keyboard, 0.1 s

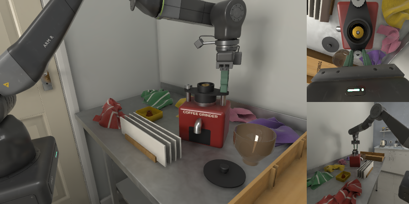R 224 193 614, 1 100 0, 40 0 92, 26. Base. Camera 396, -2 35 94, 100 7 0

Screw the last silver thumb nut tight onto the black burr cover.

> e13 x10
